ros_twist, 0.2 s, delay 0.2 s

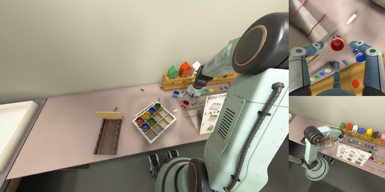R 383 -196 97, 0 0 -100, 94 34 0, 76, tips 0 -46 146, 40 23 147, -40 23 147. Base. Camera 47 197 685, 59 -11 -80, -18 -98 0

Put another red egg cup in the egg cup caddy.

twist: {linear: {x: -0.007, y: 0.009, z: -0.078}, angular: {x: 0.00, y: 0.00, z: 0.00}}
gripper: {position: 0.066}
thumb: {thumb_x: 0.000, thumb_y: 0.000, thumb_z: 0.000}
index: {index_x: 0.000, index_y: 0.000, index_z: 0.000}
middle: {middle_x: 0.000, middle_y: 0.000, middle_z: 0.000}
cmd_vel: {linear: {x: 0.000, y: 0.000}, angular: {z: 0.00}}
